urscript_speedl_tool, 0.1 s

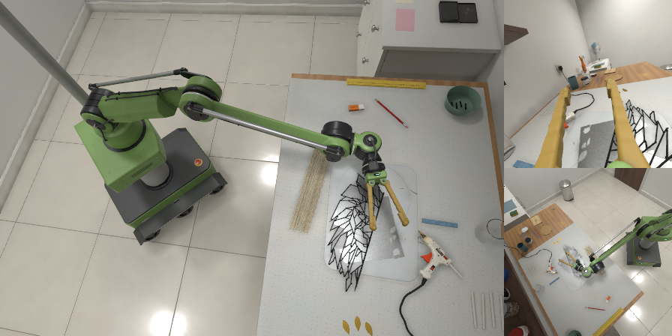R 293 964 216, 11 1 -99, -99 8 -11, 74. Camera 1135, -10 91 39, 99 11 0

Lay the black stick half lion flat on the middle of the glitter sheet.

speedl(in_tool([-0.046, 0.021, -0.043, -0.30, -0.62, 0.29]), a=5)
rq_move(45)
